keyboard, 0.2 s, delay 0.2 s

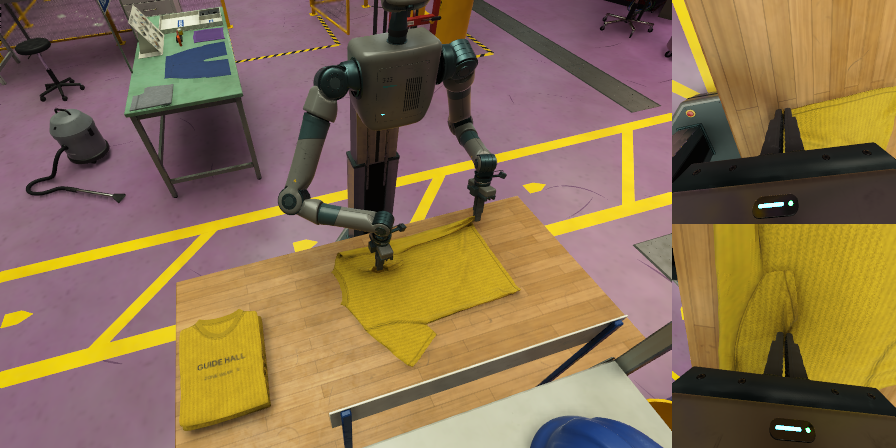R 124 1204 819, 0 100 0, 28 0 -96, 5. L 570 1200 1059, 3 96 -28, 29 -28 -92, 4. Base. Camera 1248, -3 75 66, 100 4 0

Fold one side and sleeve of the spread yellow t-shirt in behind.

R> d3 f3 s9 z2 L> d2 f3 s7 i3 x4
